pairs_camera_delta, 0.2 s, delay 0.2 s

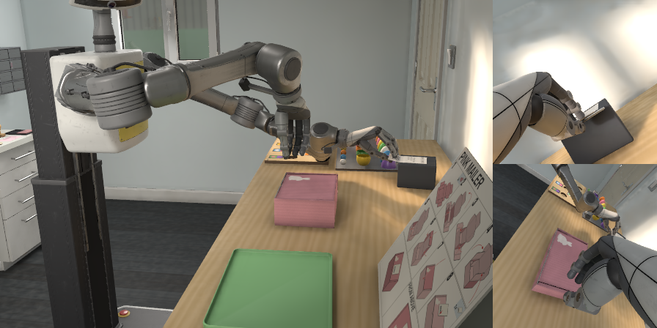R 102 -30 1198, -1 98 20, 43 -17 89, 22, tips 15 32 134, 25 69 135, 7 70 135, -11 70 131. L 457 -26 1576, 74 67 -7, -59 69 42, 2, tips 17 -41 135, 25 -59 136, 6 -60 136, -11 -57 132. Base. Camera 1347, -3 -96 -28

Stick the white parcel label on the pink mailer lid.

R: position x=+1 y=+0 z=+0 rotation rx=-0.1 ry=+0.0 rz=+0.0 thumb thumb_x=+0 thumb_y=+0 thumb_z=+0 index index_x=+0 index_y=+0 index_z=+0 middle middle_x=+0 middle_y=-1 middle_z=+0 | L: position x=+3 y=-22 z=-8 rotation rx=+0.0 ry=-0.1 rz=+0.1 grip=-2 thumb thumb_x=+2 thumb_y=-18 thumb_z=-8 index index_x=-2 index_y=+12 index_z=-5 middle middle_x=+0 middle_y=+7 middle_z=-4 ring ring_x=+0 ring_y=+4 ring_z=-2 | base forward=+0 left=+0 turn_left=+0.0
